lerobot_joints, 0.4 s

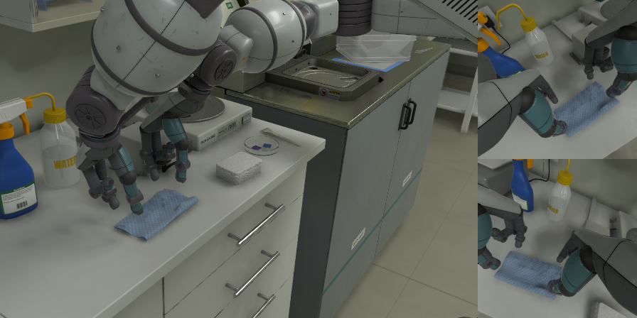R joints 110 3 -95 80 -113 72 -88, 730 281 60, -26 24 -94, 95 -8 -29, 31, tips 21 22 153, 22 93 155, 9 54 93. L joints -26 144 4 90 -11 26 154, 735 414 56, -33 -15 -93, -94 19 29, 31, tips 21 -22 154, 22 -93 154, 9 -55 93. Torso joints 472. Camera 166 1066 594, 40 -79 -46, -88 -48 5
{"right_j1.pos": 110.1, "right_j2.pos": 3.2, "right_j3.pos": -94.9, "right_j4.pos": 79.8, "right_j5.pos": -112.6, "right_j6.pos": 72.0, "right_j7.pos": -88.3, "right_grip.pos": 26, "right_thumb_x.pos": 21.2, "right_thumb_y.pos": 22.4, "right_thumb_z.pos": 153.5, "right_index_x.pos": 21.6, "right_index_y.pos": 93.2, "right_index_z.pos": 154.8, "right_middle_x.pos": 8.8, "right_middle_y.pos": 54.4, "right_middle_z.pos": 93.0, "left_j1.pos": -25.9, "left_j2.pos": 143.9, "left_j3.pos": 3.7, "left_j4.pos": 90.0, "left_j5.pos": -10.6, "left_j6.pos": 26.2, "left_j7.pos": 154.2, "left_grip.pos": 26, "left_thumb_x.pos": 21.1, "left_thumb_y.pos": -22.4, "left_thumb_z.pos": 153.5, "left_index_x.pos": 21.9, "left_index_y.pos": -92.7, "left_index_z.pos": 154.2, "left_middle_x.pos": 8.9, "left_middle_y.pos": -54.5, "left_middle_z.pos": 92.8, "t1.pos": 472.4}

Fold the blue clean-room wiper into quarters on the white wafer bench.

{"right_j1.pos": 113.2, "right_j2.pos": 8.2, "right_j3.pos": -95.7, "right_j4.pos": 91.6, "right_j5.pos": -117.1, "right_j6.pos": 74.5, "right_j7.pos": -81.4, "right_grip.pos": 26, "right_thumb_x.pos": 21.4, "right_thumb_y.pos": 22.1, "right_thumb_z.pos": 153.4, "right_index_x.pos": 21.1, "right_index_y.pos": 93.6, "right_index_z.pos": 154.5, "right_middle_x.pos": 8.8, "right_middle_y.pos": 54.2, "right_middle_z.pos": 92.8, "left_j1.pos": -24.7, "left_j2.pos": 139.2, "left_j3.pos": 8.2, "left_j4.pos": 92.1, "left_j5.pos": -14.9, "left_j6.pos": 26.3, "left_j7.pos": 143.5, "left_grip.pos": 26, "left_thumb_x.pos": 21.3, "left_thumb_y.pos": -22.8, "left_thumb_z.pos": 153.7, "left_index_x.pos": 21.9, "left_index_y.pos": -92.7, "left_index_z.pos": 154.2, "left_middle_x.pos": 8.9, "left_middle_y.pos": -54.5, "left_middle_z.pos": 92.9, "t1.pos": 472.4}
